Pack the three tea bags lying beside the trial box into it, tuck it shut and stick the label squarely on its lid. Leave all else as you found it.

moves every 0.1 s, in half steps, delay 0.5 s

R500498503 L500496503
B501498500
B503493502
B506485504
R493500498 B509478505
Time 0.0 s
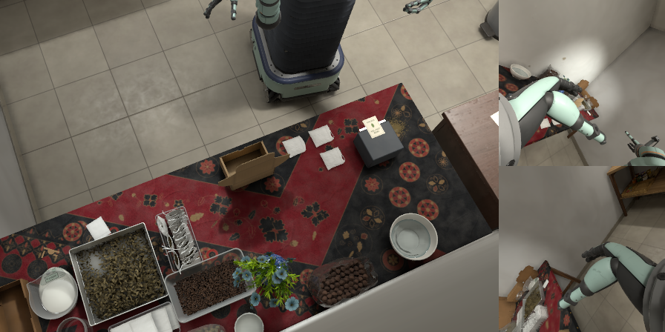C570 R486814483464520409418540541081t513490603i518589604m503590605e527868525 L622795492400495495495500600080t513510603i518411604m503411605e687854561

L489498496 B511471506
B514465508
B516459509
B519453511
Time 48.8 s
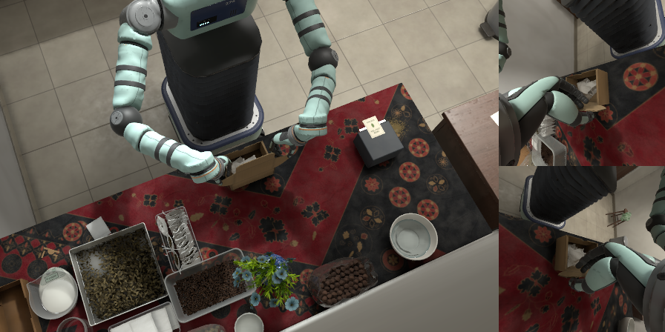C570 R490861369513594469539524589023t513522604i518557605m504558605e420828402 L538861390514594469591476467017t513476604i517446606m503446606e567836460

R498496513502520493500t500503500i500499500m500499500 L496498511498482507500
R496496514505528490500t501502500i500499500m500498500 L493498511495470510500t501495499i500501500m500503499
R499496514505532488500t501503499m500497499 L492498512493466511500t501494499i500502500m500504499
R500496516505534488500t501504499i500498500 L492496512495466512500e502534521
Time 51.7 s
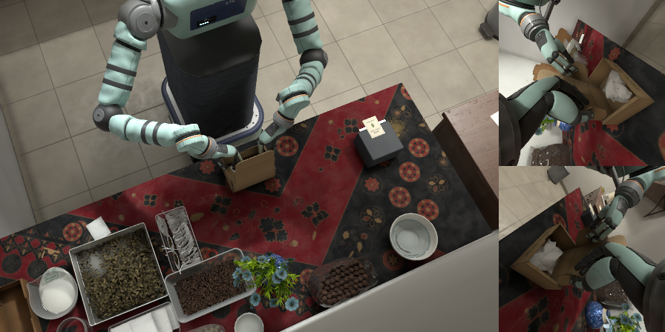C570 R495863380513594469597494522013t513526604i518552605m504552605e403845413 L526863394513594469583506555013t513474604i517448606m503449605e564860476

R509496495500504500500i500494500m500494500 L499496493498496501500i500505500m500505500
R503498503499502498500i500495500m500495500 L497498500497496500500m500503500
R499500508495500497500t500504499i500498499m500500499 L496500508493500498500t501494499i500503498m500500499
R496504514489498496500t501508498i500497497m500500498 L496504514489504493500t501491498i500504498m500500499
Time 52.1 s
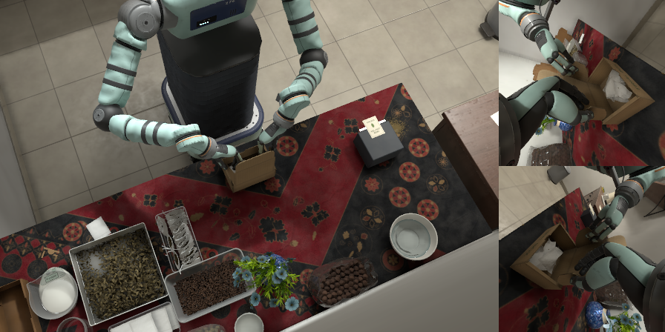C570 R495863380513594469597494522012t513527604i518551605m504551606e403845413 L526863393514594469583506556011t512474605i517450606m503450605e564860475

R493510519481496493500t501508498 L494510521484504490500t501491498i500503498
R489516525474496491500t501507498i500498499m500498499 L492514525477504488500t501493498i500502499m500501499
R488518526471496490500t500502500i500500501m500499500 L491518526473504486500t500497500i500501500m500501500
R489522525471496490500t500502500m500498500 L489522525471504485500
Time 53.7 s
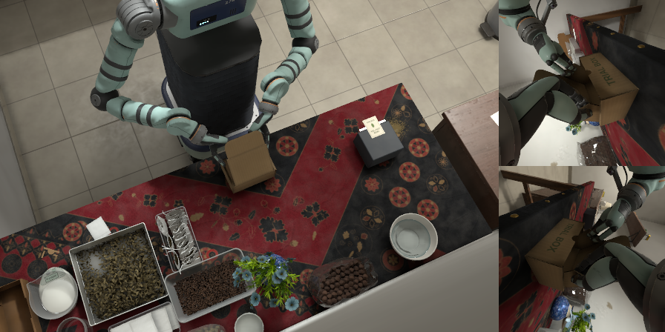C570 R492876388533557424594488532000t513530604i517541604m503543605e392868442 L522875401533557425587512548000t512470604i517459605m504456604e561878504

R496494498504494507500t500501500i500499500m500499500
R497494500505496506500t500499500i500501500m500501500
R498494501t500498500i500501500m500501500
Rt500497500i500502499m500502499
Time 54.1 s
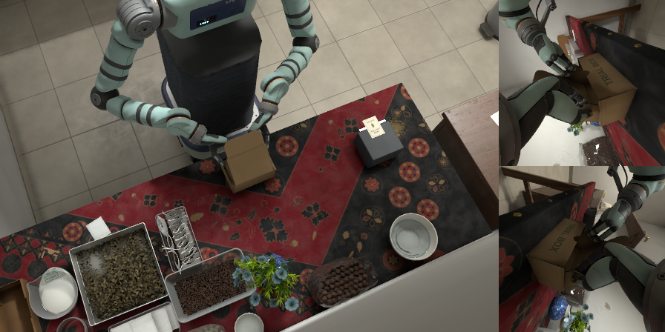C570 R492876388533554423594488533000t513530604i517541604m503543605e392868442 L522876401533554423588512546000t512470604i518460604m503457605e561878504

R498494504t500497500i500502499m500502499
R496490508t500492500i500512500m500512499
R495486512t500486501i500518501m500517500
R491478521t500482501i500521502m500517501
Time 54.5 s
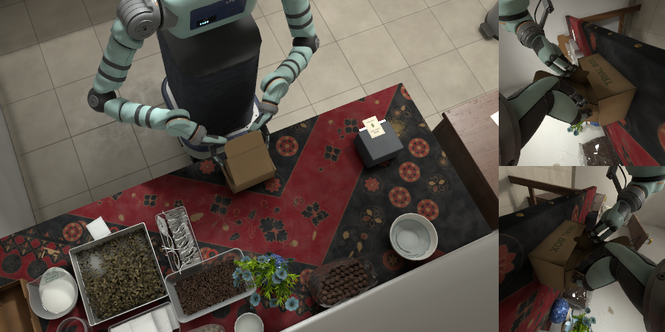C570 R492876388534557425593491535001t513530604i518542605m503544605e391865439 L522876401533554423588512546000t513469604i518459604m503457605e561878504

R489470527t500481501i500520501m500518501
R489466530t500488500
R486466530t500495500m501507500
R482472523
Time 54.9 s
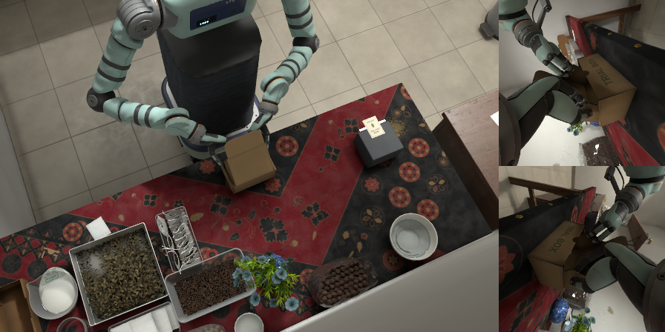C570 R491875388534558425593491535015t512524604i518550604m503552604e390865439 L522876401533554423588512546000t513470604i518459604m503457605e561878504

R478480511
R464488494
R448494481
R436500470e441448513
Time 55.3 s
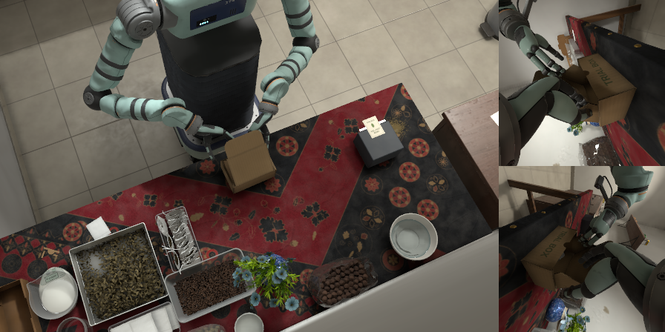C570 R489869394534558425593491535055t512505605i518572606m503572606e387864440 L522876401533554423588512546000t513470604i518459604m503457605e561878504

R435502463500502500500e447446511
R463500471512510498500e479474500
R495496481526520497500e514508488
R512494480542532494500
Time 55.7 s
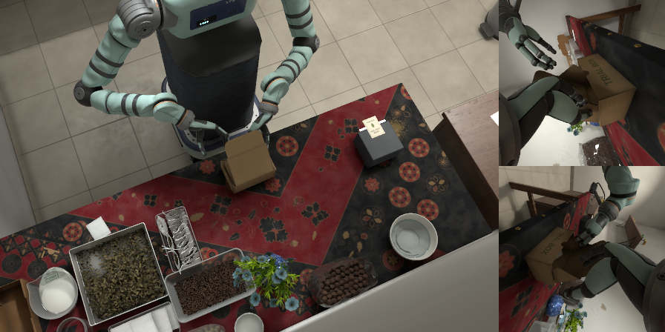C570 R482865395534558426593491535057t512504605i518574605m504573605e381860441 L522876401533554423588512546000t513470604i518459604m503457605e561878504

R516492476555542493500
R516492473562548492500
R517492470563550491500
R515494469565550490500
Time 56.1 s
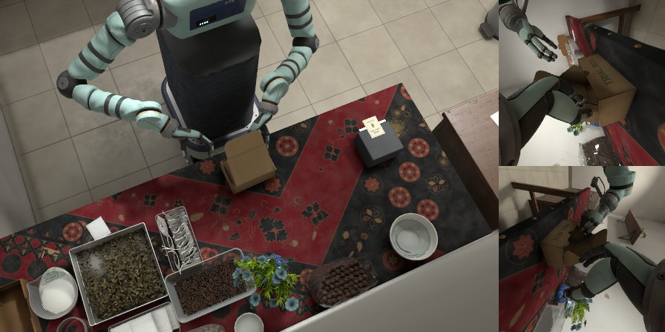C570 R471866388531562428595488530057t512504605i518574605m504573605e371850443 L522876401533554423588512546000t513470604i518459604m503457605e561878504

R513494468566552491500
R513494468566552491500
R513496468565550490500e542482457
R513496468565550490500e542482462
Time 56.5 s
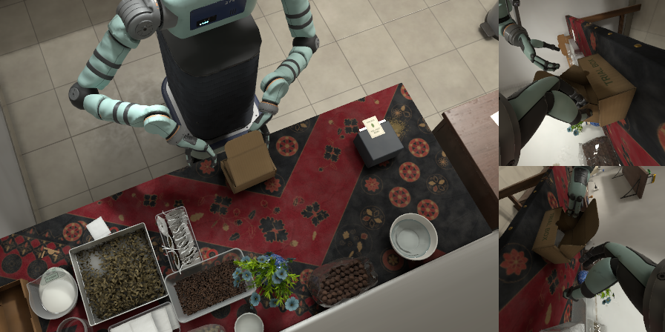C570 R474866383515587453597478490057t512504605i518574605m504573605e380853435 L522876401533554423588512546000t513470604i518459604m503457605e561878504

R513498468563550491500
R510498468563550491500 Li499505498
R508500469565552490500
R510500471563552491500
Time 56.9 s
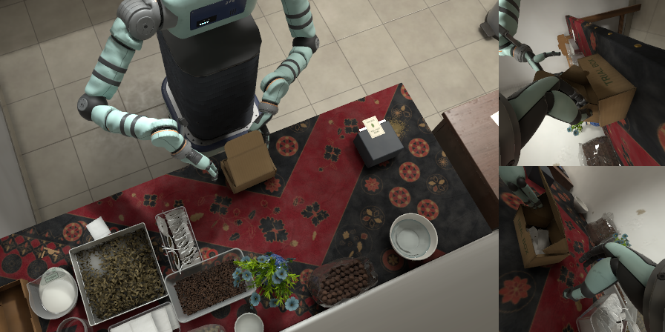C570 R476866376512599497582488444057t512504605i518574605m504573605e389849423 L522876401533554423588512546000t513470604i518459604m503457605e561878504

R510502471563550491500
R508502472563550491500
R513504476562548492500
R539504491550534494500
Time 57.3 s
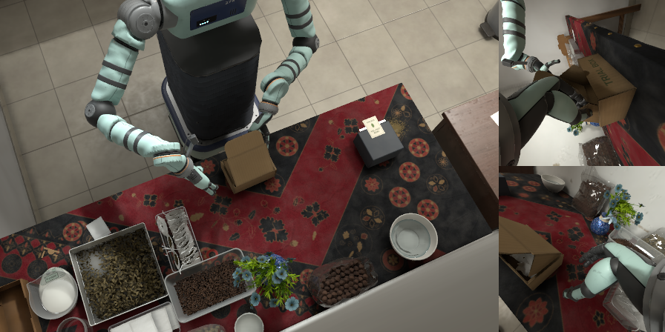C570 R479866370526589538555519419057t512504605i518574605m504573605e397845416 L522876401533554423588512546000t513470604i517460604m503457605e561878504

R568506506536516496500
R586508522517496499500
R595508532503484500500
R591508536500482500500
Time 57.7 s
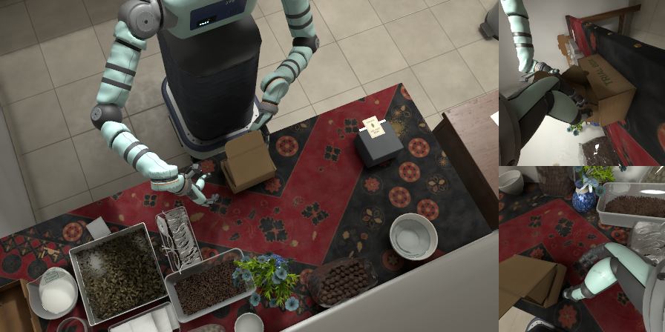C570 R482867364552560561525558422057t512504605i518574605m504573605e403840411 L522876401533554423588512546000t513470604i517460604m503457604e561878504

R578510539498486501500
R553512539497492500500e541518508
R532512538499496498500
R520514536
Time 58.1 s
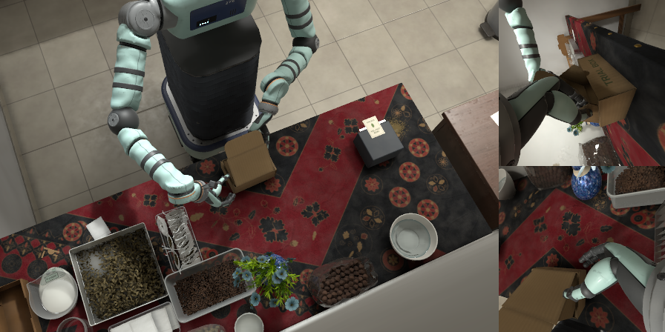C570 R497868366557543570522574436057t512504605i518574605m504573605e416840407 L522876401533554423588512546000t513470604i517460604m503457604e561878504

R512512529
R505504519
hold
R500498503
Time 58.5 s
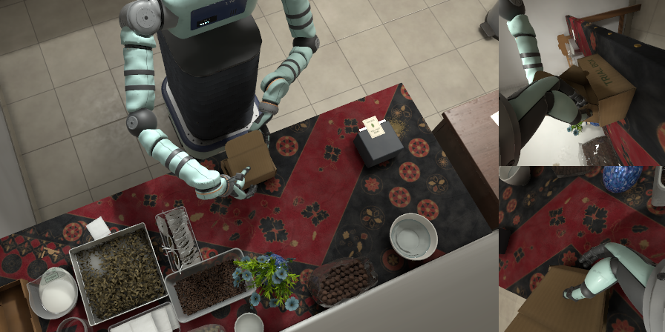C570 R512872374550543575528574438057t512504605i518574605m504573605e429842407 L522876401533554423588512546000t513470604i517460604m503457604e561878504

hold
hold
hold
Le509494495
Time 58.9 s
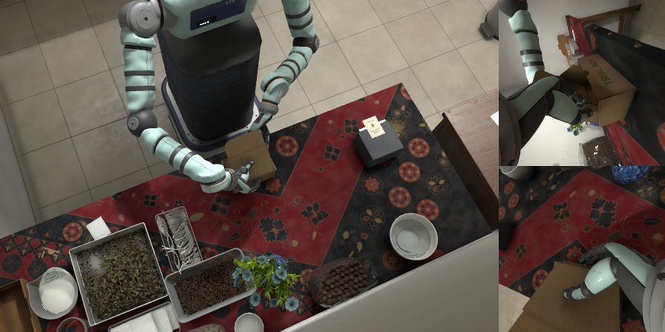C570 R515874379550544575528574438057t512504605i518574605m504574605e428845408 L522876401533554423588512546000t513470604i517460604m503457604e561878504

Rm499500500 Le550470479
L498496501e587442461
Le593426453
L501498502e582416449
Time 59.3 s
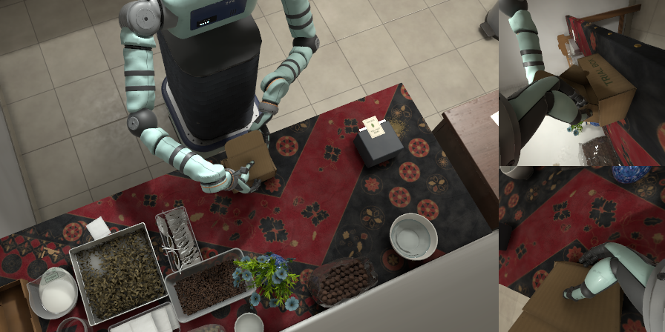C570 R515874379550543575528574438057t512504605i518574605m504574605e429845408 L522876401533554423588512546000t513470604i517460604m503457604e561878504

Le570410446
Rm501500500 Le556404445
Le543402443
Le530400443
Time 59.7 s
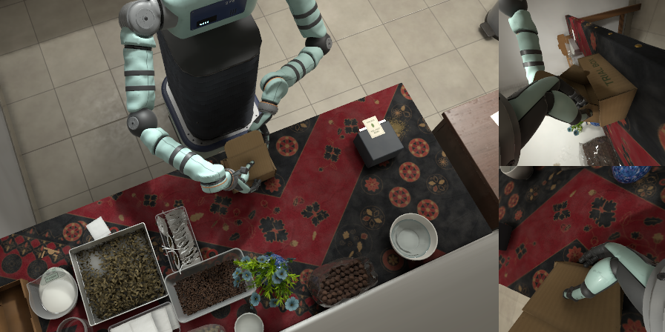C570 R515874379550543575528574438057t512504605i518574605m503574605e429845408 L522876401534554423588512547000t513470604i517460604m503457604e571872500

Le518400443
Le505398444
L500498503503500500500t502495499i500504499m500501500e495402444
L501494502508498501500t501498500i500501500e491422458
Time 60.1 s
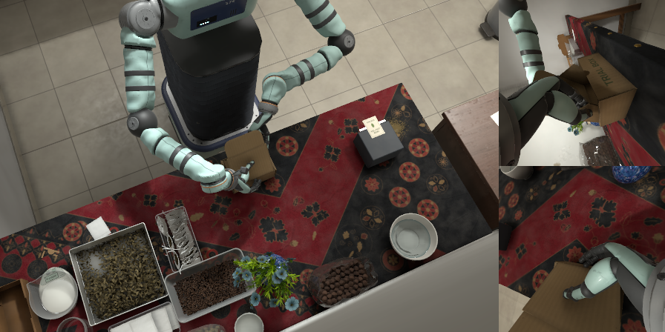C570 R515874379550543575528574438057t512504605i518574605m503574605e428845408 L522876401534554423588512547000t513470604i517460604m503457604e586853489

L501490502517498501500t500501500i500500499m500499500
L500490503i500499500
L500494506506500500500t500501500i500498500m500498500
L498494504t500502500i500497500m500497500
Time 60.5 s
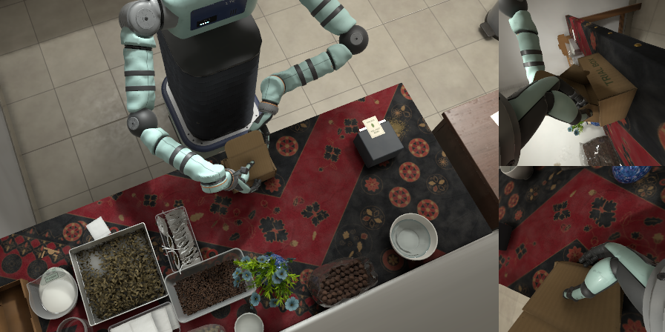C570 R515874379550543575528574438057t512504605i518574605m504574605e428845409 L522876401533554423588512546000t513470604i517460604m503457605e591831477

L498494504t500505500i500493500m500493500
L496490508t500511500i500484500m500486500
L495486512i500485501
L491478518t500505500
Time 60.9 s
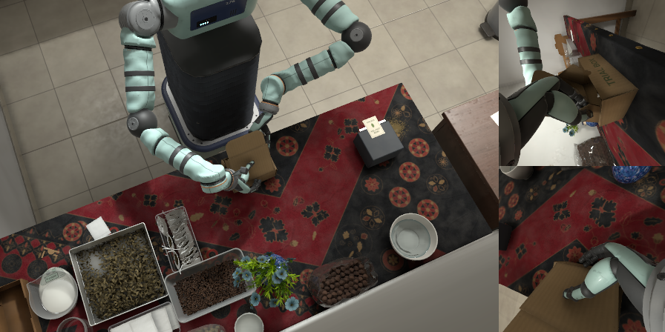C570 R515874379550543575528574438057t512504605i518574605m504574605e428845408 L523875401534560427587509548002t512472604i517459605m503456605e590819471

L488470526t501500500
L486468530
L486466530
L493470526
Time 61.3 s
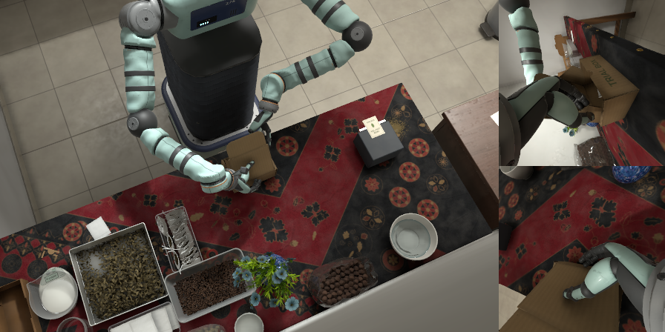C570 R515874379550543575528574438057t512504605i518574605m504574605e428845408 L522874402534560428587508548019t512479604i517448605m503446605e590818471

L505478525
L528486526e522482526
L549494530e537478544
L564500532e543484560
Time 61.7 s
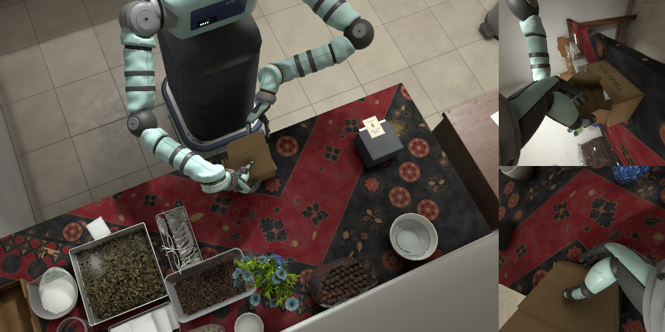C570 R515874379550543575528574438057t512504605i518574605m504574605e428845408 L520868408534560428587508548027t513481604i517441605m503441605e591816472

L570504530498498501500e544488568
L545498519493490511500
L511490507487482524500
Rt500501499 L492482499481472537500
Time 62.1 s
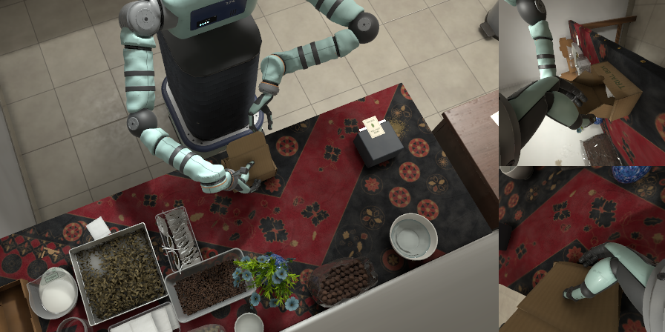C570 R515874378550543575528574438057t512504605i518574605m504574605e428845408 L524864413534560428587508548027t513481604i517441605m503441605e594813475

L487480500476464546500
L486478502470460551500e479602512
L486476502469460553500e468606509
L486476502471460553500e457610510
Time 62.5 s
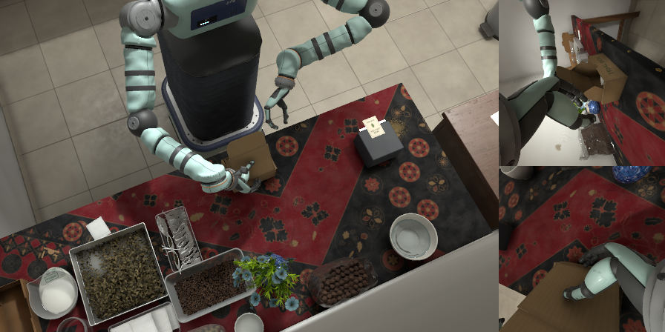C570 R515874379550543575528574438057t513504605i518574605m504574605e428845408 L535864418534560427584516552027t513481604i517441605m503441605e602811488

Rt500500501 L486478502471460553500e442614509
L484478500470460551500e430610510
L484478500470460551500e416604508
L486476502470460551500e404594507
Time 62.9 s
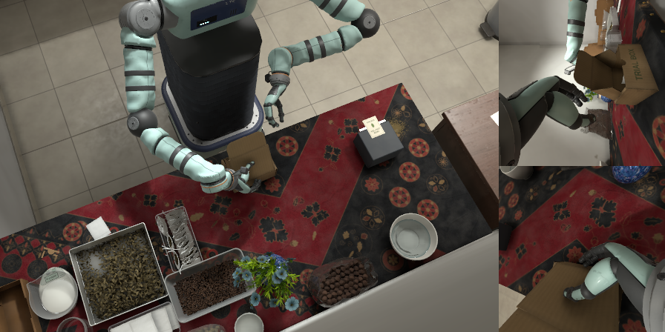C570 R515874379550543575528574438056t513505604i518574605m504574605e428845409 L533860418532558425555552565027t513481604i517441605m503441605e601830492

L484478503471460553500e395584505
L486478502470458554500e386570502
L486478502470458551500e384556499
L486478502472460550500e387540493
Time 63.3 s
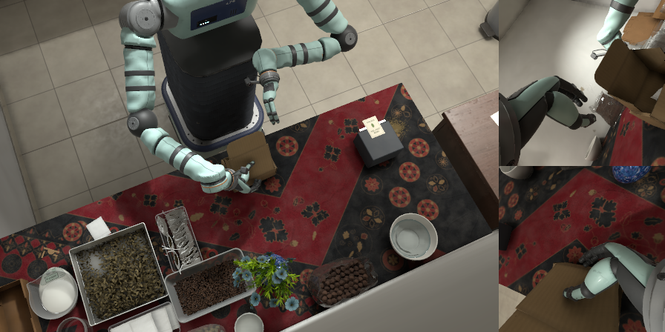C570 R515874379550543575528574438056t513505605i518574605m504574605e428845408 L530856418532556423508579561027t513481604i517441605m503441605e589854494

L483478499473464549500e387526490
Rt499500499 L470480489484478527500e415506480
L454484479497496500500e453488466
L446490470511516473500e500476456
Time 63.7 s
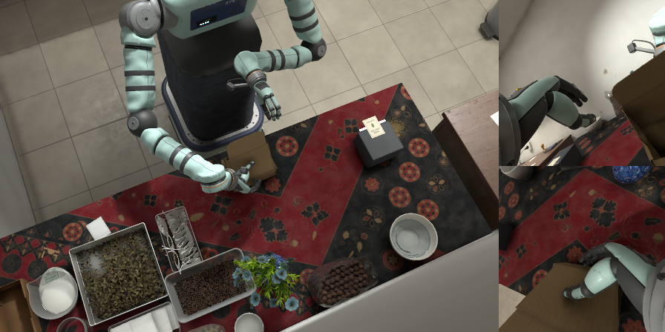C570 R515874379550543575528574438056t513505605i518574605m504574605e429845408 L527851418534552422458583537027t513481604i517441605m503441605e566873496

L443494464521530454500e534468448
L443496464526536447500e545460444
L446500464526534447500e542454444
Rt500500501 L460508465517524465500e526464457
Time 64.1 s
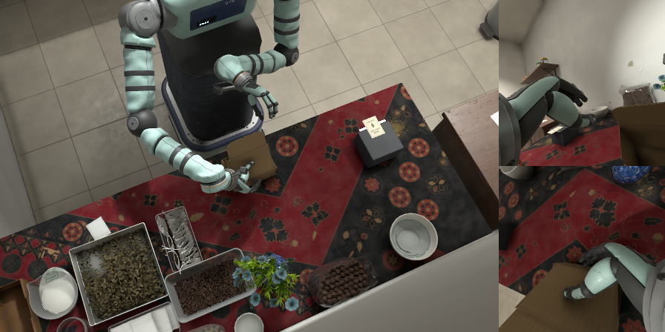C570 R515874379550543575528574438056t513505605i518574605m504574605e429845408 L521847416537550422432572514027t513481604i517441605m503441605e543879494

L477516470510512484500e511478475
L490512482505506493500
L496502495
hold
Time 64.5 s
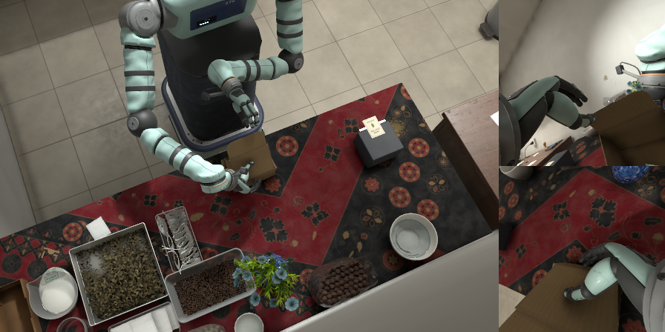C570 R515874378550543575528574438056t513505604i518574605m504574605e429845408 L509847407538550422464586537027t513481604i517441605m503441605e546872483

hold
R505496506505498503500t500500499 L507502499497504500500t500498500i501503500m500501500
R508496509510494505500 L510506497496506498500t500495500i501505500m500504500
R506496508 L510510494493504498500i500505500
